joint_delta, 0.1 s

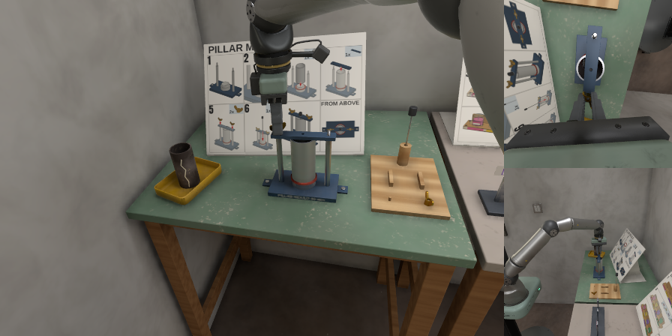R joints -23 44 21 63 -15 75 -59, 571 364 155, 0 0 -100, -98 -20 0, 12. Torso joints 438. Camera 8 213 460, 77 30 -57, 29 -95 -11

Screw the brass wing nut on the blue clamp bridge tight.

R468492438501544494771488
